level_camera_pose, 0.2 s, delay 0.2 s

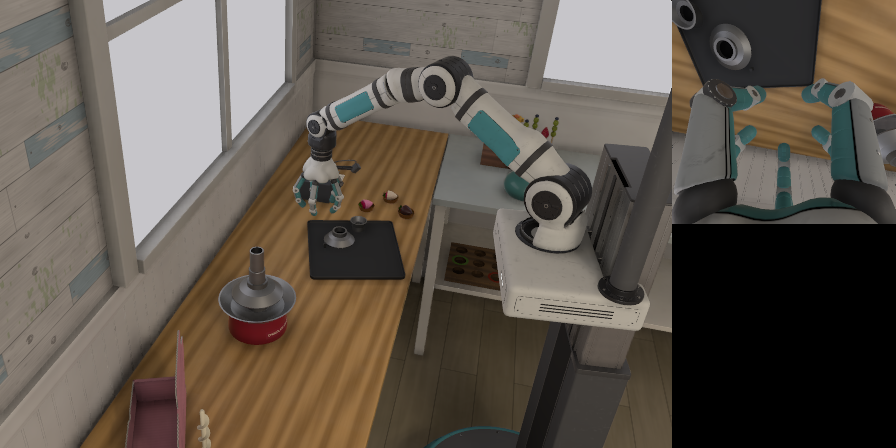R 0 1008 1701, 0 100 0, -80 0 -61, 77, tips 0 -46 146, 44 -14 147, 27 38 147, -27 37 146, -44 -14 147. Base. Camera 2004, 3 53 84, 100 -5 0
R500752675500600500420500439077t500500500i500500500m500500500r500500500l500500500 B500500500

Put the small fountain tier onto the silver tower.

R510764695500600501414500450077t500501500i501499500m500501500r500501500
